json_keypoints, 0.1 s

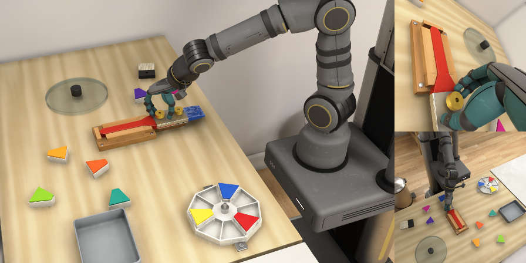R 452 -173 49, -2 2 -100, 69 -72 -2, 37, tips 13 15 104, 18 64 105, 3 64 106. Base. Camera 733 853 843, -27 -73 -63, -94 35 0
{"arm": {"points": [453.4, -175.2, 168.9, 431.9, -152.7, 49.5, 471.1, -193.9, 48.3], "thumb": [12.8, 14.5, 104.3], "index": [18.2, 64.2, 105.4], "middle": [3.0, 63.6, 105.5]}, "base": [0.0, 0.0, 0.000]}

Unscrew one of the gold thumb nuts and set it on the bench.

{"arm": {"points": [453.3, -176.6, 170.9, 446.5, -148.5, 51.0, 460.9, -203.8, 50.8], "thumb": [12.7, 14.0, 104.3], "index": [18.2, 64.6, 105.4], "middle": [3.1, 63.3, 105.1]}}
